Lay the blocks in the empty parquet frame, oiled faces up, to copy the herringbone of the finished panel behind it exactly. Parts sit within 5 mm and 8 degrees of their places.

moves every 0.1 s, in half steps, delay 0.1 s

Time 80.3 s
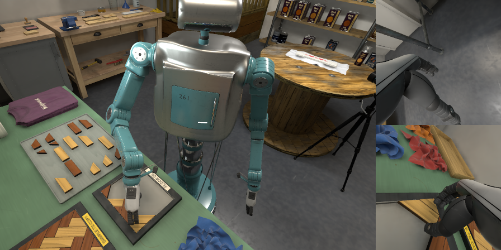C541 R457703347500600500499500400047t515516625i524578625m507578625e426655436 L605775400531591527520466592096t515512623i521394624m504394625e596662447

R417490576500516500500
R412496582502518499500
R408500585502518499500e438466588
R407502586500518500500e439456589
R407500586500518500500
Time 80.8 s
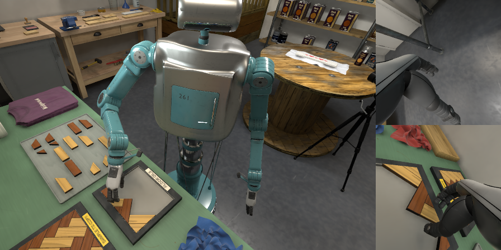C541 R434701368500600500484500401048t515515625i524578625m507578625e411650457 L605775400531591527520466592096t515512623i521394624m504394625e596662447

R408500585501518502500
R408500585501518502500
R408502585500518500500
R408500585500518500500
R408500585500518500500
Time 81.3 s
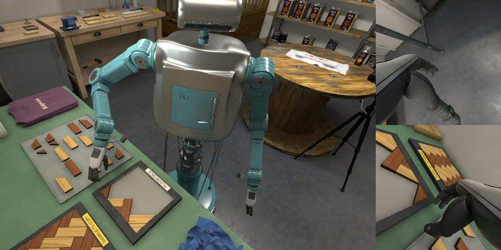C541 R410701391500600499468500405048t515515625i524578625m507578625e398634480 L605775400531591527520466592096t515512623i521394624m504394625e596662447

R408500585501518502500
R408502585503518500500
R408502585503518500500
R407502586501520502500
R408502587501520502500e525476558
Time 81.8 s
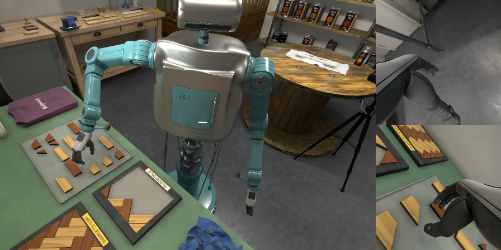C541 R385701413500600500453500412048t515515625i524578625m507578625e393614495 L605775400531591527520466592096t515512623i521394624m504394625e596662447

R408500587501518502500e537498557
R405500587501518502500e537502550
R407502586500518500500e529502536
R413510581500518500500e518504521
R422518572501516502500e509506508
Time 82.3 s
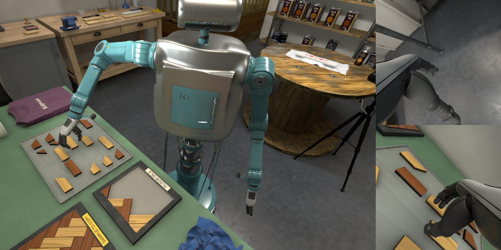C541 R361701436500600500438500421048t515515625i524578625m507578625e401611508 L605775400531591527520466592096t515512623i521394624m504394625e596662447

R441528555501512502500e503512498
R462532536501508502500e497514490
R480522517e500514493
R492508506e500508497
Re503504500
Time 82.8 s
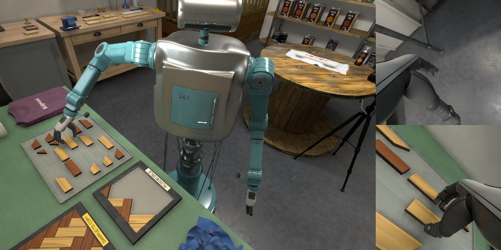C541 R349707446500600500432500426048t515515625i524578625m507578625e401613507 L605775400531591527520466592096t515512623i521394624m504394625e596662447

hold
hold
R500516500
R499528498
R499528498
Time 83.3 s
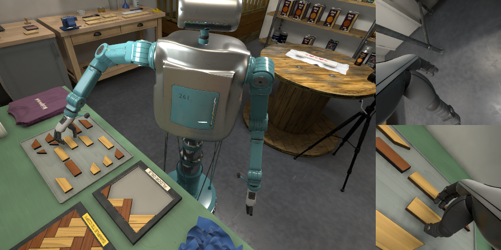C541 R349709447500600500432500426048t515515625i524578625m507578625e401614507 L605775400531591527520466592096t515512623i521394624m504394625e596662447

R499520498
R500512500
hold
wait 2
Rt500506500i500495500m500495500
hold
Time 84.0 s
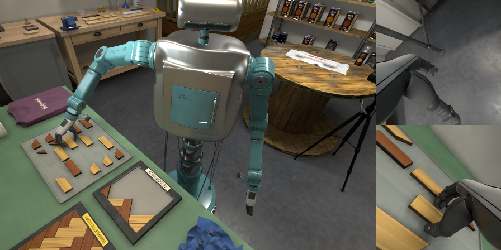C541 R349713446499600500432500426048t515515625i524578625m507578625e401617504 L605775400531591527520466592096t515512623i521394624m504394625e596662447

Rm500495500
Rt500505500i500496500m500495500
Ri500496500m500495500
Rt500504500i500496500m500495500
Rt500500499i500496501m499500500
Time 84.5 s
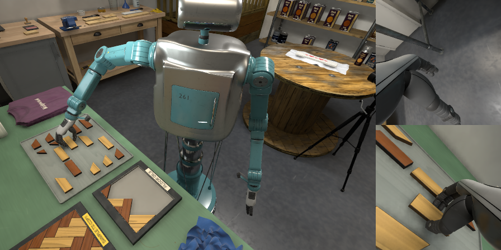C541 R349713446499600500432500426034t515522625i524571625m507571625e401617504 L605775400531591527520466592096t515512623i521394624m504394625e596662447

Rt500502499i500501500m500499499
Rt500507499i499499500m500497499
hold
R500490500
R500474500i500498499
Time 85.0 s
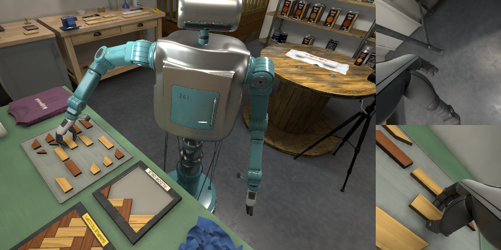C541 R349713446499600500432500426032t515523624i524571626m506570625e401617504 L605775400531591527520466592096t515512623i521394624m504394625e596662447

R508460494500498500500t500505499
R521456482500494500500e526506528
R542460462500490500500e540532528
R565468443499484498500e544548520
R581478428499478498500e534546505
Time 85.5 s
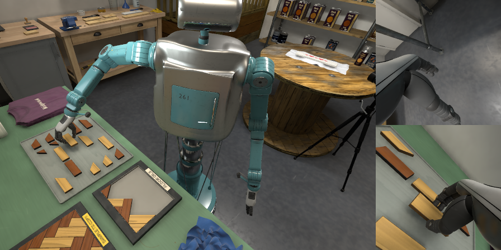C541 R354704442499600500435500424032t515523625i524571625m506570625e406618510 L605775400531591527520466592096t515512623i521394624m504394625e596662447

R591490418500476500500e518540491
R596498415500476500500
R598500413500474500500
R599500415499474498500
R598500413499474498500
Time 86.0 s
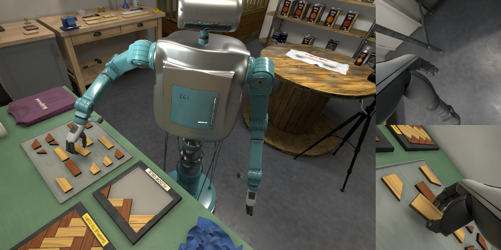C541 R375701424499600500451500413032t515523624i524571625m506570625e411629507 L605775400531591527520466592096t515512623i521394624m504394625e596662447

R598500413499474498500
R596500415500474500500
R597500416500476500500
R599498415499476498500
R598498413499474498500
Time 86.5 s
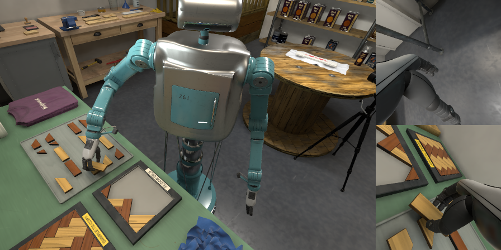C541 R403701399499600500475500403032t515523624i524571625m506570625e411641494 L605775400531591527520466592096t515512623i521394624m504394625e596662447

R596500415499474498500
R594504419499476498500
R588510423500476500500
R574516436500480500500
R553520454499486498500
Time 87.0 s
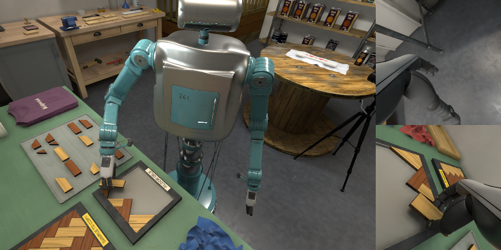C541 R426702379499600500495500400032t515523625i524571625m506570625e415652472 L605775400531591527520466592096t515512623i521394624m504394625e596662447

R531518475499492498500
R513510491
R503502498
hold
hold
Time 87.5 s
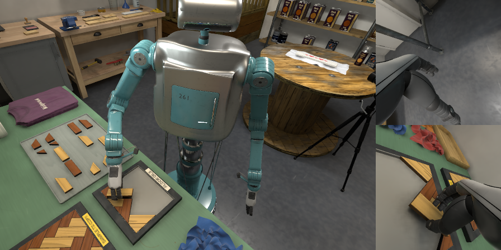C541 R436706370500600500504500400032t515523624i524571625m506570625e419656465 L605775400531591527520466592096t515512623i521394624m504394625e596662447

R501508504487500502500
R502516509472498506500
R501518512469498505500
R500516510476500501500
R501516504486500498500
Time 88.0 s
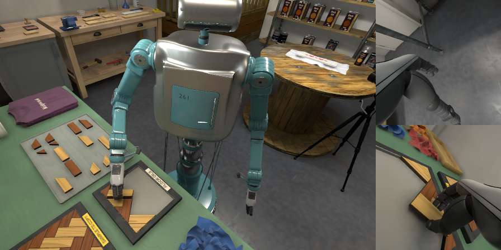C541 R436708371497598483505483402032t515523624i524571625m506570625e422656472 L605775400531591527520466592096t515512623i521394624m504394625e596662447

R500512500494500499500
R500506500
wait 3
Rt500502500i500499500m500498500
R500498500t499500500i500500501m500499500
Rt500499500i500501500m500501500
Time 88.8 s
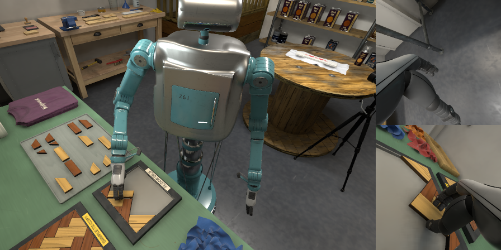C541 R436710371498598479505479402032t515523625i524571625m506570626e423656475 L605775400531591527520466592096t515512623i521394624m504394625e596662447

R500496500t500499500i500502500m500502500
Rt500498500i500503500m500503500
R499498498t500495500i500506500m500506500
R500500493i500504500
R499500486i500502500
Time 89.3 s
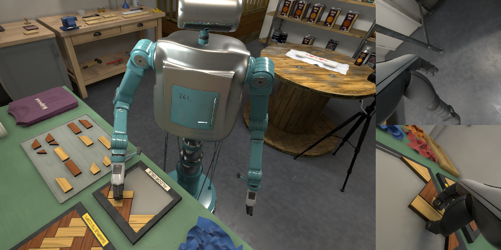C541 R436710371498598479505479402039t515520625i524575625m507574626e423656475 L605775400531591527520466592096t515512623i521394624m504394625e596662447

R499502486
R496502488
hold
hold
R501500504
